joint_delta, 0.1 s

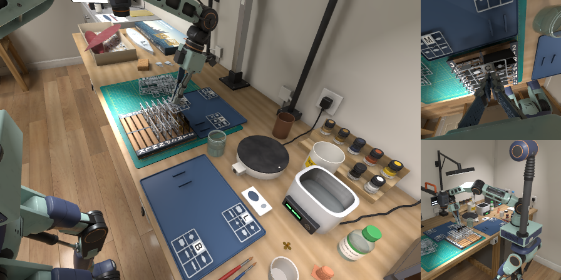R joints -32 66 -33 57 34 88 2, 548 198 916, -39 0 -92, 0 -100 0, 3. Torso joints 399. Base. Camera 285 -430 1338, 42 60 -68, 85 -52 6

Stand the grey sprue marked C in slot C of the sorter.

R411415465677512356471497 B500500500
